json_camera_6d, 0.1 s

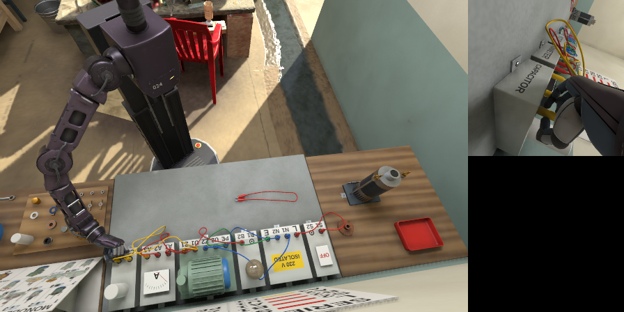R -434 397 859, 20 98 -5, 98 -19 8, 8, tips 10 25 89, 15 52 92, 6 38 53, -9 36 47, -18 35 43. Base. Camera 1026, 3 -45 -89
{"arm": {"position": [-0.434, 0.397, 0.859], "rotation": [-0.068, 0.065, 0.996, 0.978, -0.191, 0.080], "gripper": 0.008, "thumb": [0.010, 0.025, 0.089], "index": [0.015, 0.052, 0.092], "middle": [0.006, 0.038, 0.053], "ring": [-0.009, 0.036, 0.047], "little": [-0.018, 0.035, 0.043]}, "base": [0.000, 0.000, 0.000]}

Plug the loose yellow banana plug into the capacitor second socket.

{"arm": {"position": [-0.435, 0.387, 0.861], "rotation": [-0.079, 0.063, 0.995, 0.977, -0.195, 0.090], "gripper": 0.023, "thumb": [0.012, 0.016, 0.090], "index": [0.013, 0.064, 0.091], "middle": [0.006, 0.037, 0.060], "ring": [-0.009, 0.034, 0.052], "little": [-0.018, 0.034, 0.046]}, "base": [0.000, 0.000, 0.001]}
